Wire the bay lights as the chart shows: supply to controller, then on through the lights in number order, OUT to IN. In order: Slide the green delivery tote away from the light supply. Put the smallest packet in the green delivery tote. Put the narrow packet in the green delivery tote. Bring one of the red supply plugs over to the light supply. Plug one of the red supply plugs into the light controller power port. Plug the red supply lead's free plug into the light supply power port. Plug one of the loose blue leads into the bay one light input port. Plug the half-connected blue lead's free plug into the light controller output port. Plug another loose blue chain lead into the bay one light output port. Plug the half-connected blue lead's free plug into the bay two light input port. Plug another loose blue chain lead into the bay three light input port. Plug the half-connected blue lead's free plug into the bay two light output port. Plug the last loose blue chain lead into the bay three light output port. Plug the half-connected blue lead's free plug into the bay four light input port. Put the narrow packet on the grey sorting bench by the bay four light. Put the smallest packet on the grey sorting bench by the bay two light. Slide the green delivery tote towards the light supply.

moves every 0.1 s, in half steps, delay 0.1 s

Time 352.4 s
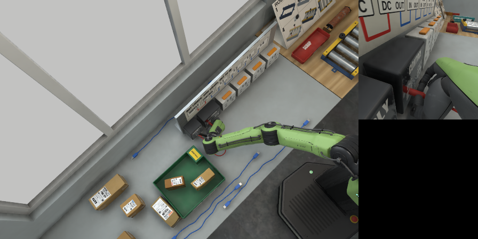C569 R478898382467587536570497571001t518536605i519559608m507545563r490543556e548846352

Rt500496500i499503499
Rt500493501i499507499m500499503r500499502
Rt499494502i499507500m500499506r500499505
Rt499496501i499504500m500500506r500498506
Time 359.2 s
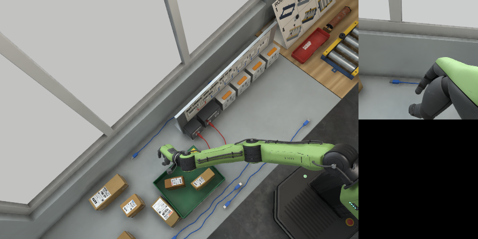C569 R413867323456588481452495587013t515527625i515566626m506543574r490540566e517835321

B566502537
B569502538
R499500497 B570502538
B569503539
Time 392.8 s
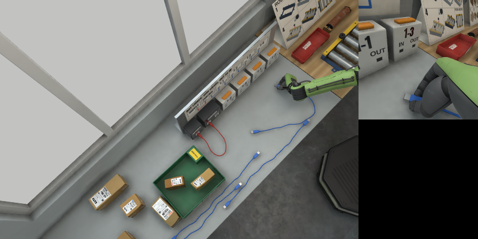C569 R573900435463592510534504594003t517533624i516558625m506545563r490543555e652831409

Rt500505499i500496499
R500502500t500499500i499501500
Rt500498500i500502500
Rt500497500i499503500
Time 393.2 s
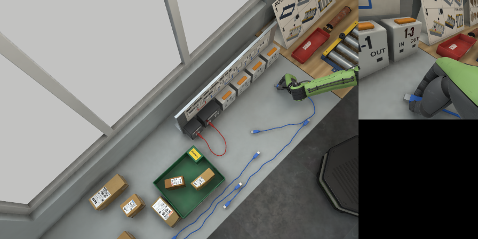C569 R572900435463592510534504594006t516531624i516559625m506545563r490543555e651831409

Rt500496500i499504500
hold
Rt500499500i499504500
Ri500504500
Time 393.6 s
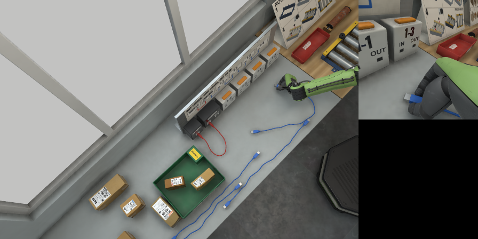C569 R572900435463592510534504594011t516528624i515562625m506545563r490543555e651831409

hold
hold
hold
R500498500
R500480500504500500500
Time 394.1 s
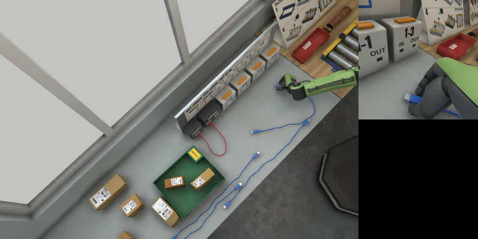C569 R573900435463592510534504594012t516528624i516565625m506545563r490543555e652831409

R501456498506500501500m500500501r500500501
R499432497511502502500m500499505r500498505
R499420497512502500500t499500500m500498507r500497506
R498416499513502498500m500499507r500498506
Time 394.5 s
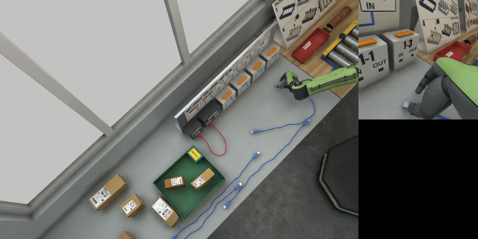C569 R572888435462591516535498594012t516528624i515566625m506543567r490541560e653828414

R499416497513502498500t499499500r500500505
R501420498512504500500m500501504r500500504
R501428498510504499500m500500502
R500444500507502500500m500500502
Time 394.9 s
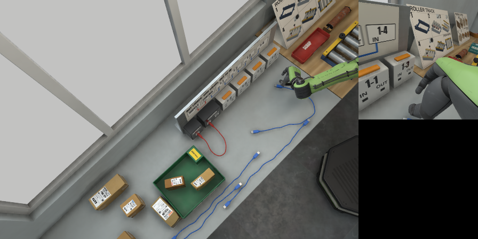C569 R573872435463590525537489592012t515527624i515566625m506543572r490540565e652824418

R498460499505502499500m500500502r500500501
R500480500
R500492500502500501500
hold
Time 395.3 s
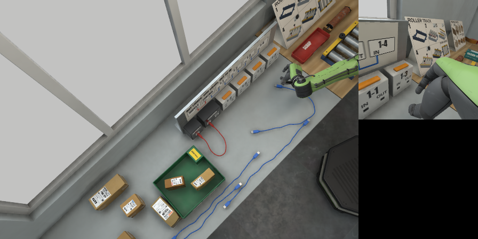C569 R572867435464589528538487592012t515527624i515566625m506543574r490540566e651822420

hold
Ri500501500
Rt499496501i499506502
Rt499484502i498519502
Rt500471501i500527501
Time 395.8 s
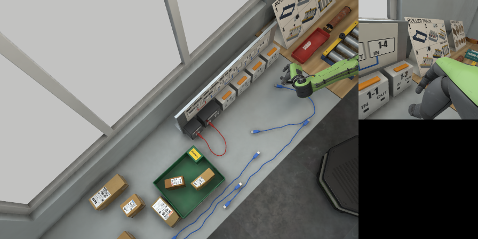C569 R572867435463589528538487592017t515525625i515571626m506543574r490540566e651822420

Rt501468498i501528498
Rt500477496i501520496
Rt500488497
hold
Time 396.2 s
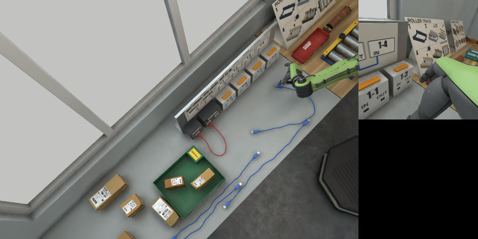C569 R572867435463589528538487592067t515491624i515602625m506543574r490540566e651822420

hold
hold
R513514505503498499500t500504501i500497500
R529528510503496499500t500512501i500489500
R548542517504492500500t500514501
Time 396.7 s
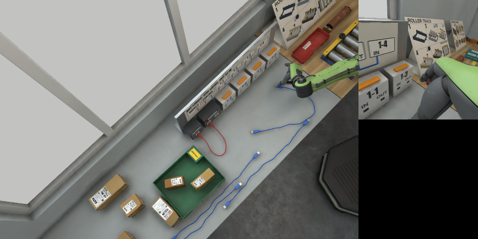C569 R574868436464589528537486592065t515490624i515597626m506543574r490540566e653822421

R562550521504490500500t500512498i500494497
R573552522505490499500t500510493i500492487
R574546521504490498500t501512484i501489482
R568538515502490497500t501510485i501490486
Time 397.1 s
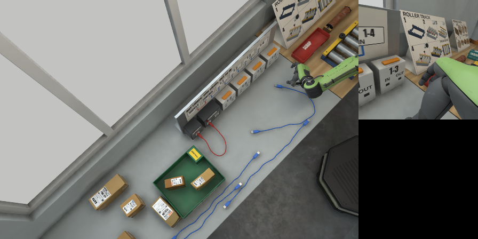C569 R587878440462588529530483594040t516508620i515582618m506543574r490540566e665820428

R561528511501492498500t500511490i501490494
R547520507501496498500t500511496i501490499
R532514505501498498500t501510499i501495500
R515508502t501502500i501496500
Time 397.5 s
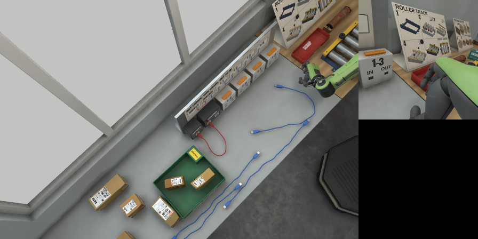C569 R598883443462588528526481595019t516522607i517569608m506543574r490540566e672817432

Rt500499500
Rt500499500i500498500
Rt500503500
Rt500501499i500498499 B501500501
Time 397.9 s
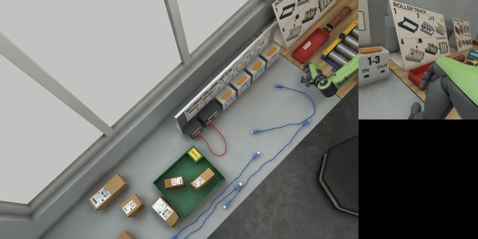C569 R600884443462588528525481595016t517524607i517567608m506543574r490540566e672816433

Rt500503500i500499500 B510500501
R501500498t500503499i500496499m500500499r500500499 B525500500
Rt501507498i501494498m500500497r500500497 B540500500
Rt501500500i500501500m500501500r500500501 B547500501
